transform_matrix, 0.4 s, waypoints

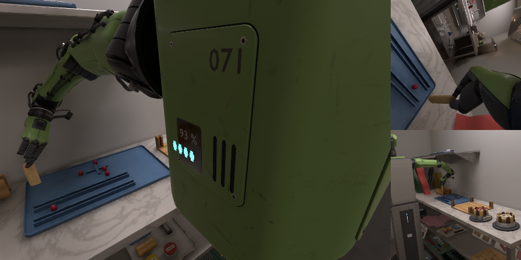R 288 -643 1005, 57 -1 -82, 3 100 1, 0, tips 15 36 124, 16 56 125, 7 45 62, -10 43 56. Base. Camera 213 96 1323, -57 -72 -39, -78 63 -3
matrix: -0.822 0.027 0.569 0.288 0.026 1.000 -0.009 -0.643 -0.569 0.008 -0.822 1.005; gripper: 0.000; thumb: 0.015 0.036 0.124; index: 0.016 0.056 0.125; middle: 0.007 0.045 0.062; ring: -0.010 0.043 0.056
base: 0.000 0.000 0.000

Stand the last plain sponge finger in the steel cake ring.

matrix: -0.823 0.021 0.568 0.288 0.025 1.000 -0.002 -0.643 -0.568 0.013 -0.823 1.005; thumb: 0.016 0.044 0.122; index: 0.018 0.048 0.122; ring: -0.010 0.041 0.057
base: -0.006 0.000 -0.013
